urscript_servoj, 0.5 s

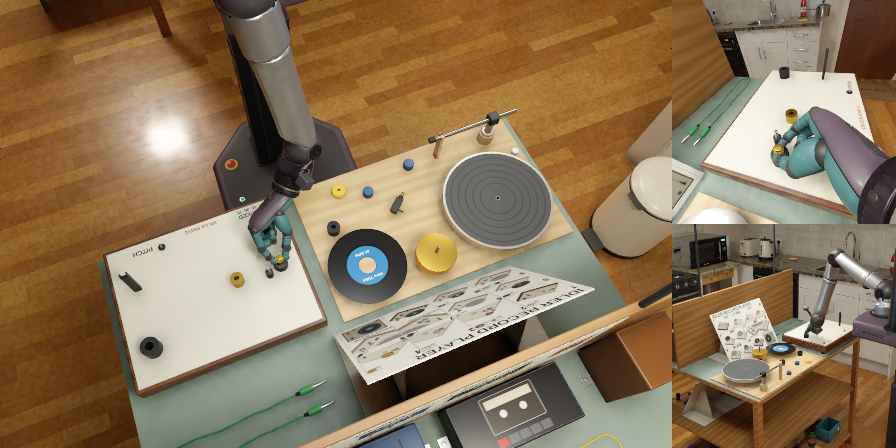R joints 13 72 10 96 49 -51 37, 617 -140 96, 66 1 -75, 2 -100 0, 3, tips 15 33 124, 16 59 126, 7 44 67, -9 40 59, -21 40 53. Torso joints 908. Base. Camera 1059 -161 1161, -40 14 -91, 33 94 0
servoj([0.2241, 1.2618, 0.1752, 1.6791, 0.8480, -0.8936, 0.6378])
rq_move(247)
set_thumb([0.015, 0.033, 0.124])
set_index([0.016, 0.059, 0.126])
set_middle([0.007, 0.044, 0.067])
set_ring([-0.009, 0.040, 0.059])
set_little([-0.021, 0.040, 0.053])
set_torso([0.908])
set_base([0.000, 0.000, 0.0000])

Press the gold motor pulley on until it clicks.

servoj([0.2257, 1.2465, 0.1763, 1.6909, 0.8503, -0.8928, 0.6354])
rq_move(255)
set_thumb([0.019, 0.064, 0.111])
set_index([0.022, 0.030, 0.111])
set_middle([0.007, 0.045, 0.062])
set_ring([-0.010, 0.042, 0.057])
set_little([-0.021, 0.042, 0.051])
set_base([0.000, 0.000, -0.0001])
